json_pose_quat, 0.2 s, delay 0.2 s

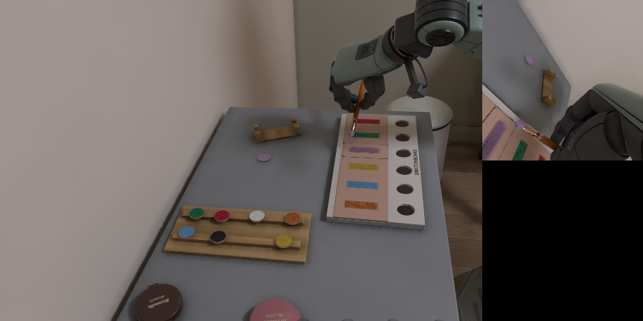R 521 -26 84, -6 -45 -89, 97 -22 5, 3, tips 19 44 148, 30 67 150, 8 67 149, -14 52 68. Base. Camera 546 811 548, 21 -79 -58, -98 -19 -11
{"arm": {"position": [0.521, -0.026, 0.084], "rotation": [0.164, 0.763, 0.602, -0.170], "gripper": 0.003, "thumb": [0.019, 0.044, 0.148], "index": [0.030, 0.067, 0.150], "middle": [0.008, 0.067, 0.149], "ring": [-0.014, 0.052, 0.068]}, "base": [0.000, 0.000, 0.000]}

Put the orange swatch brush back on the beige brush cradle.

{"arm": {"position": [0.565, -0.042, 0.085], "rotation": [0.125, 0.847, 0.503, -0.116], "gripper": 0.000, "thumb": [0.021, 0.067, 0.139], "index": [0.029, 0.055, 0.146], "middle": [0.007, 0.056, 0.143]}}
